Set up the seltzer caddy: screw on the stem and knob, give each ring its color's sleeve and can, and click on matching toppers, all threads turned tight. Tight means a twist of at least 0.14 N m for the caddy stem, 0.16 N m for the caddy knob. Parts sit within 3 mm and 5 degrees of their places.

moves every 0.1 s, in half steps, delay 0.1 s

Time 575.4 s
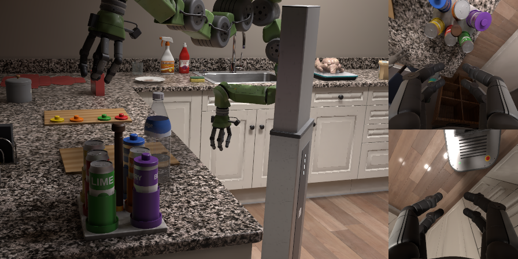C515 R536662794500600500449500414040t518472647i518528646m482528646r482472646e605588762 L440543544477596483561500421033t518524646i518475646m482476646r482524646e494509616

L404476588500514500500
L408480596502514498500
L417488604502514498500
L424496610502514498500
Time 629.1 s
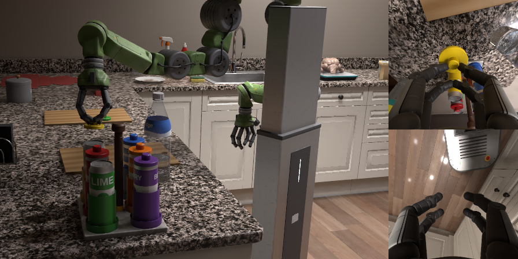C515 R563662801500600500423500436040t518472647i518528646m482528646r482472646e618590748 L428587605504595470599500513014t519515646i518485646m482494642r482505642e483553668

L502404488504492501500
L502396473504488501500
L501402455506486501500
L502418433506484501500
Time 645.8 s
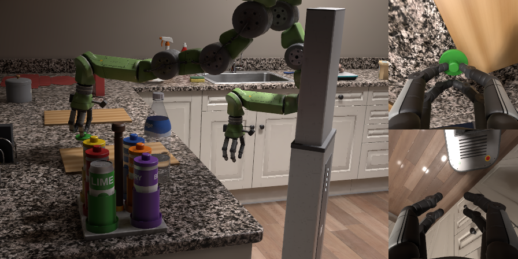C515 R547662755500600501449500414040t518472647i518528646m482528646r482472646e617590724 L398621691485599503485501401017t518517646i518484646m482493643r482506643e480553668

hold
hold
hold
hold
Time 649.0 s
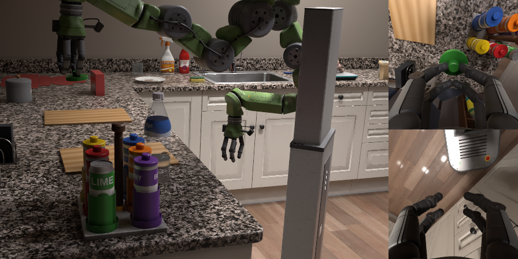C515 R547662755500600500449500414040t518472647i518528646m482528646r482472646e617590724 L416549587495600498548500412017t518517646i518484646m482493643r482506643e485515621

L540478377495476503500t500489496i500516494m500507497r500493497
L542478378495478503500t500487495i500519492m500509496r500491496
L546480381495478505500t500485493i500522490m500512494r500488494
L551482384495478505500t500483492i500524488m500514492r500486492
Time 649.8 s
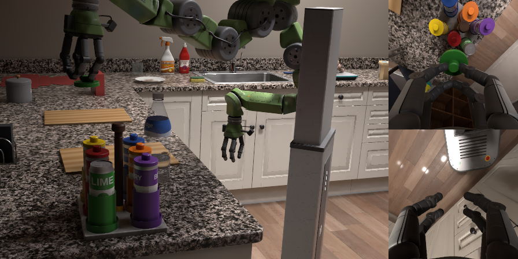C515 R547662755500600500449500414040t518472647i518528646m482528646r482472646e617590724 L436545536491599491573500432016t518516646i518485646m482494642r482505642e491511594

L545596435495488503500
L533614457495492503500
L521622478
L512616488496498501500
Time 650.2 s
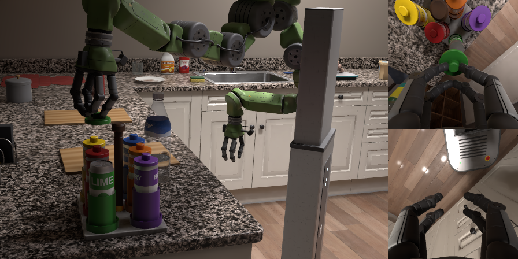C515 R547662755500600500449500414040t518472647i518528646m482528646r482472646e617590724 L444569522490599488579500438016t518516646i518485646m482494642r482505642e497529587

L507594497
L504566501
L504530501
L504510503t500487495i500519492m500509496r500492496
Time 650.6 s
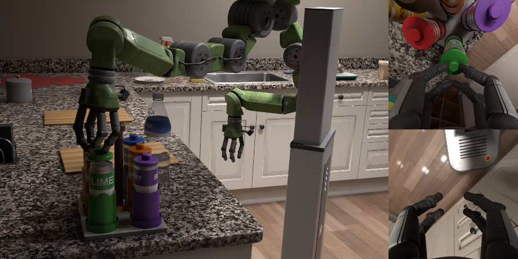C515 R547662755500600500449500414040t518472647i518528646m482528646r482472646e617590724 L445584522490599487579500438000t518508642i518495641m482494642r482505642e498538589

Lt500493498i500510496m500513495r500488494
Lt500507505i500491506m500493505r500508505
Lt500504502i500497503m500498502r500502502
Lt500505503i500492504m500494503r500507503
Lt500502501
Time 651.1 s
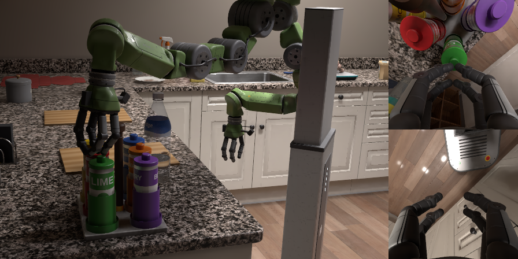C515 R547662755500600500449500414040t518472647i518528646m482528646r482472646e617590724 L445584522490599487579500438003t518511645i518492645m482491645r482508645e498539589

hold
Lt500501500i500497500m500497500r500503500
Lt500506500i500493500m500493500r500507500
Lt500512500i500488500m500488500r500512500
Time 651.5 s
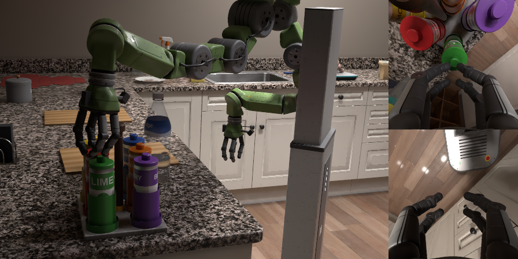C515 R547662755500600500449500414040t518472647i518528646m482528646r482472646e617590724 L445584522490599487579500438011t518514646i518487646m482487646r482513646e498539589

Lt500510500
hold
hold
hold
hold
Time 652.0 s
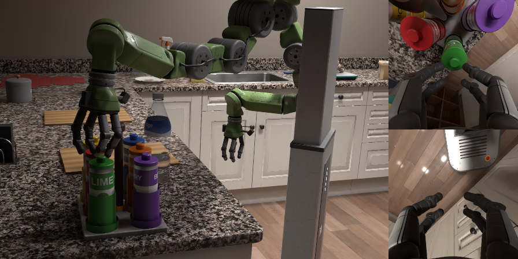C515 R547662755500600500449500414040t518472647i518528646m482528646r482472646e617590724 L445584522490599487579500438034t518525646i518475647m482475647r482525646e498539589

hold
hold
L501498504
hold
hold
L504498503
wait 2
L504504501
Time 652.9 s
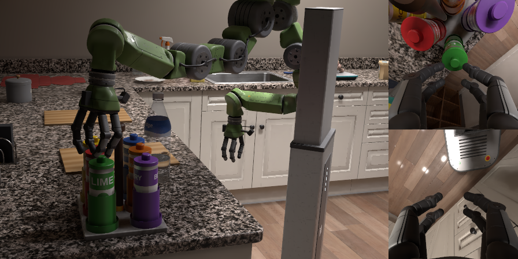C515 R547662755500600500449500414040t518472647i518528646m482528646r482472646e617590724 L445584522490599487579500438034t518525646i518475647m482475647r482525646e498540589

L506512499502500498500
L506520499
L504518501
L504514503
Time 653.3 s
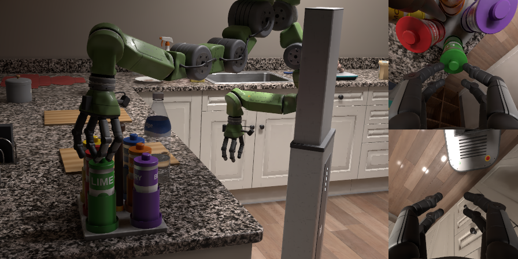C515 R547662755500600500449500414040t518472647i518528646m482528646r482472646e617590724 L445587522491599488579500438034t518525646i518475647m482475647r482525646e498540588

hold
hold
hold
Lt500496500i500503500m500504500r500497500
Lt500491500i500509500m500509500r500491500
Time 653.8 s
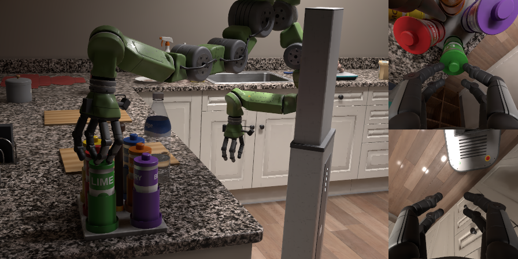C515 R547662755500600500449500414040t518472647i518528646m482528646r482472646e617590724 L445588522491599488579500438034t518525646i518475646m482475647r482525646e499541589

Lt500491500m500509500r500491500
Lt500492497i500514496m500513496r500488496
Lt500486494i500522491m500521491r500480491
L502502500t500482491i500526487m500524487r500476488
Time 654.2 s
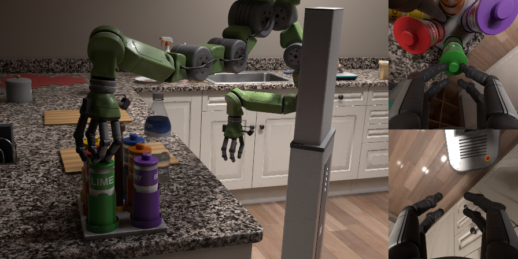C515 R547662755500600500449500414040t518472647i518528646m482528646r482472646e617590724 L446588522491599488579500438019t518517646i518483646m482485646r482515646e499541589

Lm500516491r500484492
Lt500481492i500527488m500515492r500484493
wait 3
L502510502
L502520502
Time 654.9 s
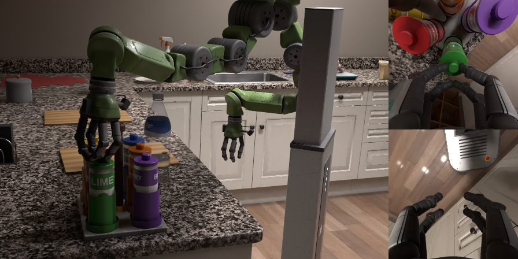C515 R547662755500600500449500414040t518472647i518528646m482528646r482472646e617590724 L445588522491599488579500438016t518516645i518484645m482495642r482505642e498541589

L504530503
L502536500
L502538500
hold
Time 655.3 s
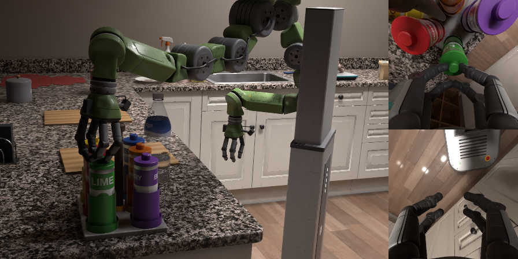C515 R547663756500600500449500414040t518472647i518528646m482528646r482472646e617590724 L446589522490599487579500439016t518516645i518484645m482495642r482505642e498541588

hold
L500522500
L500504500
L500490500
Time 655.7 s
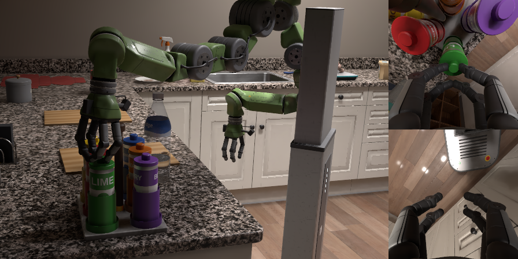C515 R547663756500600500449500414040t518472647i518528646m482528646r482472646e617590724 L446589522491599488579500439016t518516645i518484645m482495642r482505642e498540588

L502476500
L504474503t500484493i500523489m500512494r500488494
Lt500482492i500526488m500515493r500486493
L505486507t500481492i500527487m500516492r500485492
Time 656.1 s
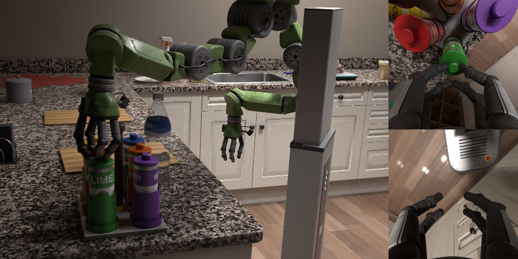C515 R546662755500600501449501414040t518472647i518528646m482528646r482472646e617590724 L445587521491599488579500439016t518516646i518484646m482494642r482505642e498540588

hold
hold
L502498500
hold
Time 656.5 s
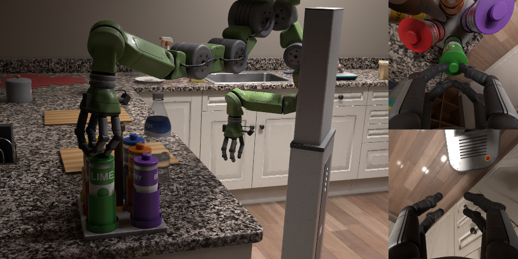C515 R547662755500600500449500414040t518472647i518528646m482528646r482472646e617590724 L446585522491599488579500438016t518516646i518484646m482495642r482505642e499539589

hold
hold
hold
hold
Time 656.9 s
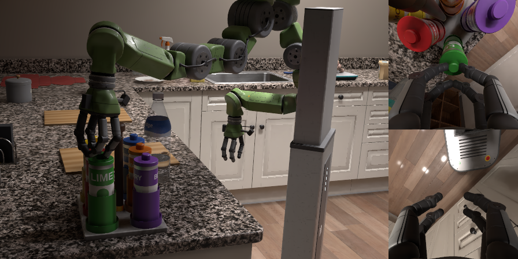C515 R547662755500600500449500414040t518472647i518528646m482528646r482472646e617590724 L445585522491599488579500438016t518516646i518484646m482495642r482505642e499539589

hold
hold
L504506503502500500500
L506516503
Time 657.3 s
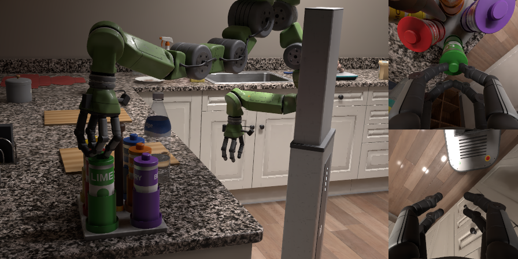C515 R547662755500600500449500414040t518472647i518528646m482528646r482472646e617590724 L445586522491599488579500438016t518516646i518484646m482495642r482505642e499540589

L506514503
hold
hold
L504496503t500485494i500521491m500512494r500489494
L502492502t500495498i500507497m500504498r500496498
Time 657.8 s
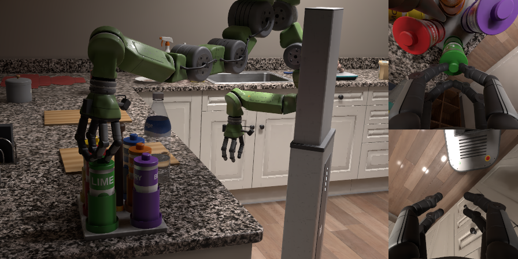C515 R547662755500600500449500414040t518472647i518528646m482528646r482472646e617590724 L446588522491599488579500438016t518516646i518484646m482495642r482505642e499541589

L502490502t500501500i500499500m500499500r500501500
L504486503t500501500i500499500m500499500r500501500
L504472503t500502500i500499500m500499500r500501500
L506456503t500502500i500498500m500498500r500502500
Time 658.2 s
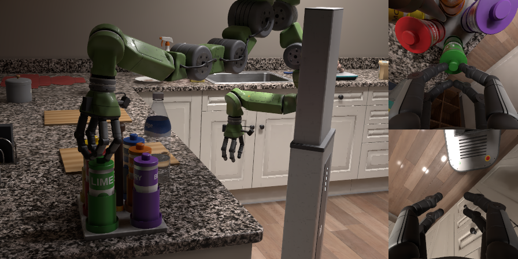C515 R547662755500600500449500414040t518472647i518528646m482528646r482472646e617590724 L446585522491599488579500438020t518518646i518482646m482493643r482507643e499539588

L507432505502500498500t500506500i500494500m500490501r500509501
L511414508503500496500i500494500m500487503r500513503
L519406516505500497500t500504500i500495500m500487503r500513503
L527412528t500502500m500491502r500509502
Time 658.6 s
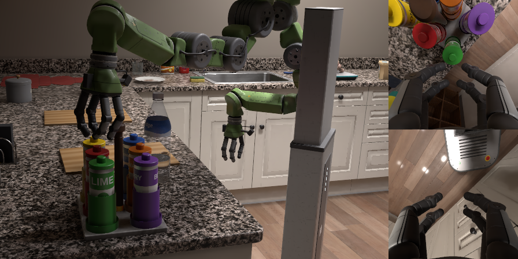C515 R547662755500600500449500414040t518472647i518528646m482528646r482472646e617590724 L447572523492599490579500438030t518523646i518477646m482483645r482517644e498532588

L541426543500498500500m500495501r500506501
L548444554m500497501r500503501
L544476557498500502500r500502501
L533502549
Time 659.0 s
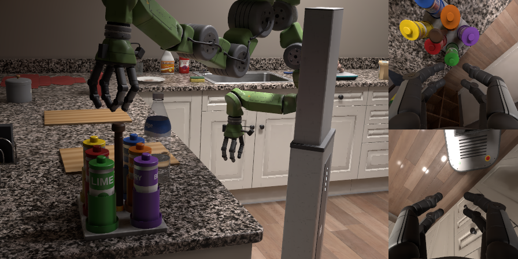C515 R547662755500600500449500414040t518472647i518528646m482528646r482472646e617590724 L455558532491599489579500439033t518525646i518475646m482476646r482524646e503527593

L520526532500502500500e519522530
L511536516e513518519
L505528507e506512509
Le500504502
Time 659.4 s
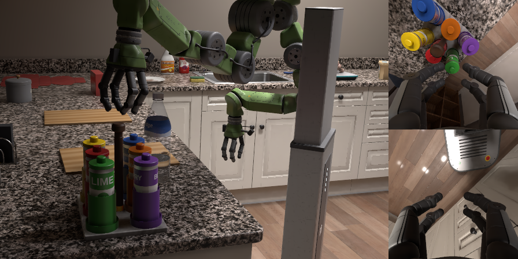C515 R547662755500600500449500414040t518472647i518528646m482528646r482472646e617589724 L458563537491599488579500438034t518525646i518475646m482476647r482525647e508532600

hold
hold
L518480493500496500500t500503500i500497500m500497500r500503500
L534464482500492500500t500509500i500491500m500491500r500509500
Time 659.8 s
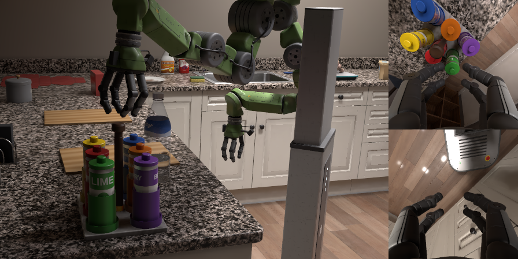C515 R547662755500600500449500414040t518472647i518528646m482528646r482472646e617590724 L458563537491599488579500438034t518525646i518475646m482475647r482525647e508532600

L544450472500490502500t500513500i500487500m500487500r500513500
L549444469500488500500r500510500
L551440467500488500500t500505500
L551442469500488500500
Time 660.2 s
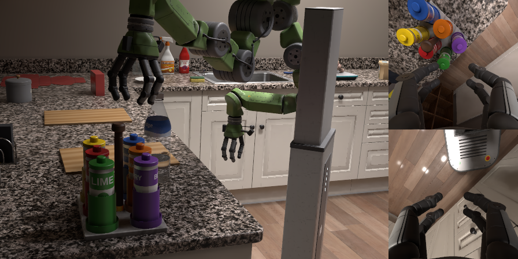C515 R547662755500600500449500414040t518472647i518528646m482528646r482472646e617590724 L467553531492599488583500445058t518537646i518463646m482464647r482537647e511525597

L544452474500490500500
L534462480500492500500e509478483
L520478490
hold
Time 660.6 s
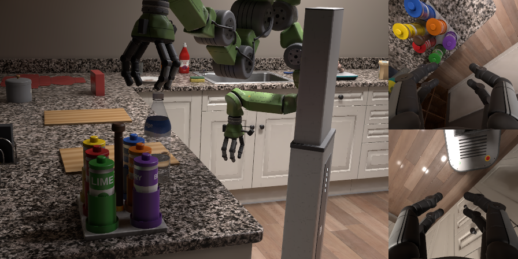C515 R547662755500600500449500414040t518472647i518528646m482528646r482472646e617590724 L476543525492599487587501451060t518538646i518462646m482462647r482538647e515517593

hold
hold
hold
hold
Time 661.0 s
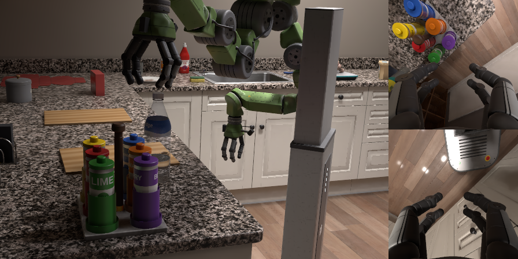C515 R547662755500600500449500414040t518472647i518528646m482528646r482472646e617590724 L476543525492599487587500451060t518538646i518462646m482462647r482538647e515517593

hold
hold
hold
hold
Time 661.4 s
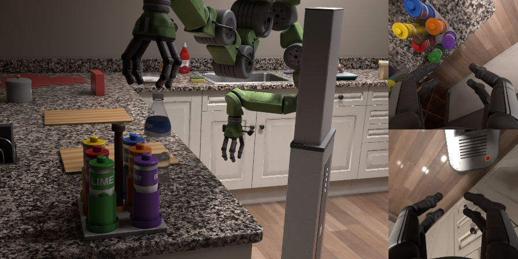C515 R547662755500600500449500414040t518472647i518528646m482528646r482472646e617590724 L476543525492599487587500451060t518538646i518462646m482462647r482538647e515517593

hold
hold
hold
hold
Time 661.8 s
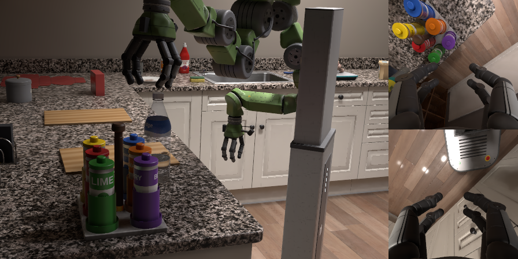C515 R547662755500600500449500414040t518472647i518528646m482528646r482472646e617590724 L476543525492599487587500451060t518538646i518462646m482462647r482538647e515517593

done
